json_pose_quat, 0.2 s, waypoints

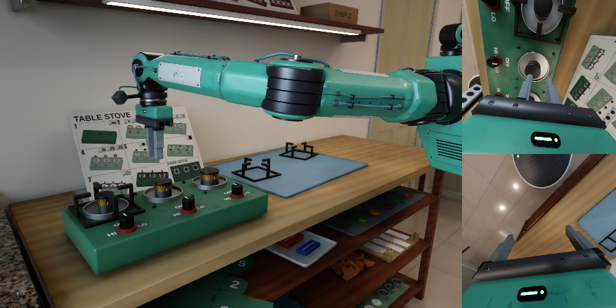R 341 -197 296, 0 0 -100, 28 96 -1, 110. L 310 849 177, -1 1 -100, 95 32 -1, 28. Base. Camera -522 961 381, 91 -35 -24, -36 -93 0
{"right": {"position": [0.341, -0.197, 0.296], "rotation": [0.001, -0.143, -0.990, 0.003], "gripper": 0.110}, "left": {"position": [0.310, 0.849, 0.177], "rotation": [0.008, -0.584, -0.812, -0.002], "gripper": 0.028}, "base": [0.000, 0.000, 0.000]}

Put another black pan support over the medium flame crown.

{"right": {"position": [0.341, -0.198, 0.295], "rotation": [0.001, -0.143, -0.990, 0.002]}, "left": {"position": [0.338, 0.798, 0.171], "rotation": [0.008, -0.588, -0.809, -0.002]}}
